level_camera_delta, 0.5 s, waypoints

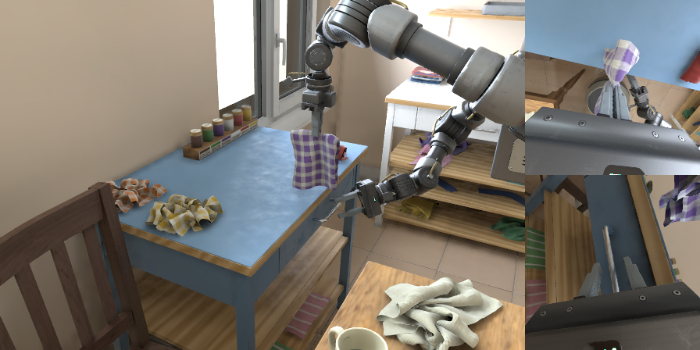R 239 709 1255, -95 26 -17, -29 -94 16, 40. L 147 432 1195, 0 100 0, 50 0 87, 3. Base. Camera 1385, 0 43 90, 100 1 0

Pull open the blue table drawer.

R469509494500500500498 L500500500500500500497 B500500500
